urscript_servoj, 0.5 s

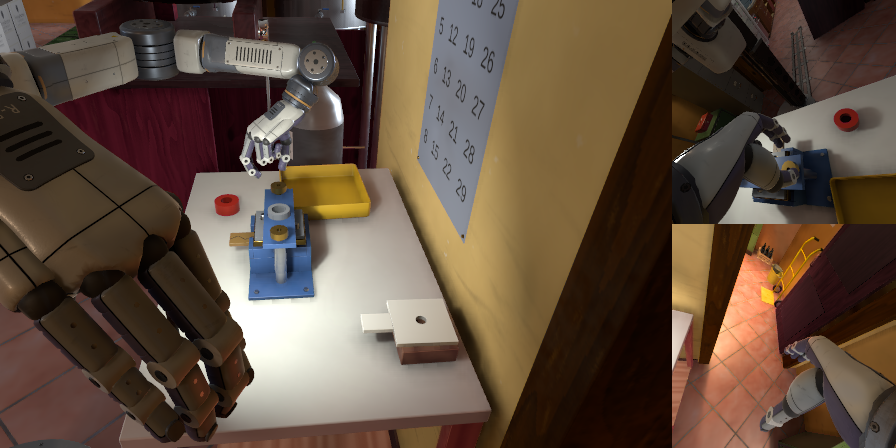R joints 96 13 -57 79 54 -106 52, 623 -35 399, 0 0 -100, 100 0 0, 96, tips 15 -12 123, 21 106 124, 4 106 125, -13 107 122, -28 104 102. L joints 98 85 -100 72 116 -116 -137, 347 582 157, 0 0 -100, 63 77 0, 40, tips 15 -19 125, 24 -75 125, 6 -74 125, -10 -40 66, -21 -39 60. Torso joints 640. Base. Camera 785 -161 598, -30 77 -56, 92 38 3
servoj([1.6839, 0.2252, -0.9906, 1.3753, 0.9506, -1.8486, 0.9047]) # right
rq_move(0) # right
set_thumb([0.015, -0.012, 0.123]) # right
set_index([0.021, 0.106, 0.124]) # right
set_middle([0.004, 0.106, 0.125]) # right
set_ring([-0.013, 0.107, 0.122]) # right
set_little([-0.028, 0.104, 0.102]) # right
servoj([1.7072, 1.4903, -1.7496, 1.2650, 2.0204, -2.0310, -2.3913]) # left
rq_move(148) # left
set_thumb([0.015, -0.019, 0.125]) # left
set_index([0.024, -0.075, 0.125]) # left
set_middle([0.006, -0.074, 0.125]) # left
set_ring([-0.010, -0.040, 0.066]) # left
set_little([-0.021, -0.039, 0.060]) # left
set_torso([0.640])
set_base([0.000, 0.000, 0.0000])

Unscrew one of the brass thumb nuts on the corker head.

servoj([1.6869, 0.2235, -0.9897, 1.3710, 0.9515, -1.8492, 0.9029]) # right
servoj([2.0998, 1.3808, -2.2642, 1.2476, 2.0324, -2.0063, -2.6062]) # left
set_thumb([0.015, -0.020, 0.125]) # left
set_index([0.024, -0.074, 0.126]) # left
set_torso([0.639])
